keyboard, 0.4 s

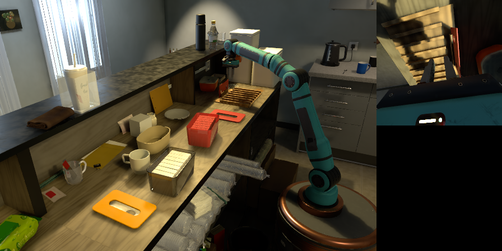R 294 606 2099, 0 100 0, -89 0 46, 24. Base. Camera 774, -1 43 90, 100 2 0

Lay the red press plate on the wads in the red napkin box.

> d4 w9
